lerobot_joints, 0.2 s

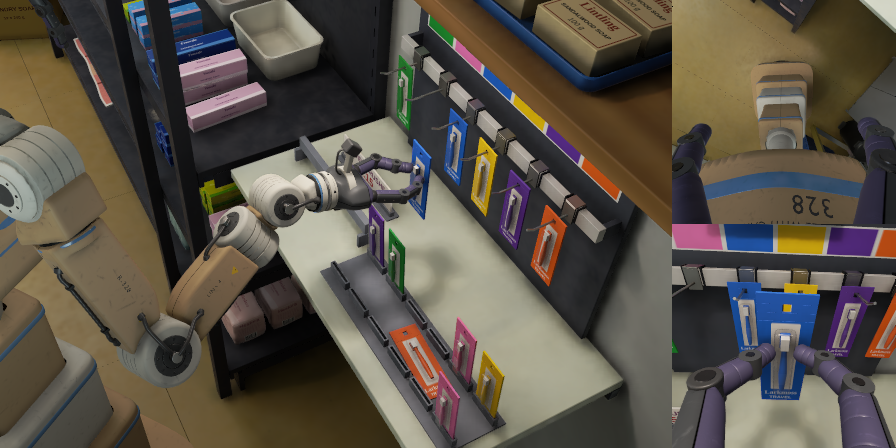R joints -9 28 20 115 15 -44 113, 444 -614 246, 79 -58 -19, -59 -80 0, 15, tips 0 -16 146, 0 16 147. L joints 161 -15 -120 82 -35 73 -63, 283 -26 437, 0 0 -100, 0 -100 0, 126, tips 0 75 146, 0 -74 147. Torso joints 606. Base. Camera -442 -917 1124, 61 30 -73, 45 -89 1
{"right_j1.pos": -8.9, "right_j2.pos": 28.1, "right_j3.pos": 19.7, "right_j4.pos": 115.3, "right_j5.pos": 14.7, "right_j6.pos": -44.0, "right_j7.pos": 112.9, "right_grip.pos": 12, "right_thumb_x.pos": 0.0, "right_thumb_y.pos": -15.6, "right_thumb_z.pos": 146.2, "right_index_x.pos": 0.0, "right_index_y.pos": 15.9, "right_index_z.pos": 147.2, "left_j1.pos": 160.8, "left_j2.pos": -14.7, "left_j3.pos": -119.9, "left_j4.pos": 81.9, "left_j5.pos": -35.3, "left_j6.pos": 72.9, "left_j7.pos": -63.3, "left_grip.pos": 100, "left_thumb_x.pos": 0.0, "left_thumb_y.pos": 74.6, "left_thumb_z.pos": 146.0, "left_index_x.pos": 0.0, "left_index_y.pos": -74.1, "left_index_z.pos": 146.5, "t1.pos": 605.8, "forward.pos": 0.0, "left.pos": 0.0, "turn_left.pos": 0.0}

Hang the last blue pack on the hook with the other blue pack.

{"right_j1.pos": -1.2, "right_j2.pos": 25.3, "right_j3.pos": 11.0, "right_j4.pos": 111.0, "right_j5.pos": 23.5, "right_j6.pos": -43.8, "right_j7.pos": 104.4, "right_grip.pos": 0, "right_thumb_x.pos": 0.0, "right_thumb_y.pos": -12.0, "right_thumb_z.pos": 144.6, "right_index_x.pos": 0.0, "right_index_y.pos": 9.8, "right_index_z.pos": 144.7, "left_j1.pos": 160.8, "left_j2.pos": -14.7, "left_j3.pos": -119.8, "left_j4.pos": 81.8, "left_j5.pos": -35.3, "left_j6.pos": 72.9, "left_j7.pos": -63.3, "left_grip.pos": 100, "left_thumb_x.pos": 0.0, "left_thumb_y.pos": 74.6, "left_thumb_z.pos": 146.0, "left_index_x.pos": 0.0, "left_index_y.pos": -74.1, "left_index_z.pos": 146.5, "t1.pos": 605.6, "forward.pos": 0.0, "left.pos": 0.0, "turn_left.pos": 0.0}
